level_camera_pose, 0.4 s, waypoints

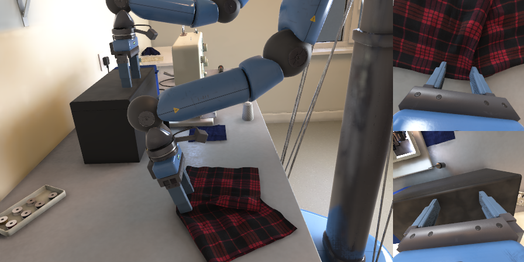R -218 230 921, 0 100 0, -8 0 -100, 94. L -52 431 574, 29 96 -1, -5 0 -100, 56. Camera 449, -3 42 91, 100 6 0
R446558480500600500492500400094 L487608393529596499495500400056

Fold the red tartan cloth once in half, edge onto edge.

R445558480 L489603393528596498495500400046
